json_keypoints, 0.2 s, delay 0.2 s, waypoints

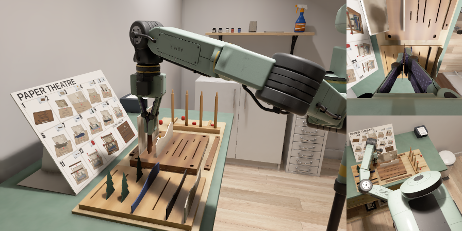R 716 157 973, 1 1 -100, -100 0 -1, 2. Base. Camera 466 799 1229, 26 -92 -31, -96 -27 0
{"arm": {"points": [715.3, 155.6, 1093.3, 726.9, 157.0, 973.4, 705.2, 157.0, 973.3]}, "base": [0.0, 0.0, 0.000]}

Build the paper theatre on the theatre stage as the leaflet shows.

{"arm": {"points": [693.8, 73.6, 1069.2, 704.3, 73.9, 949.3, 684.3, 73.8, 949.2]}, "base": [0.1, -0.3, 0.000]}
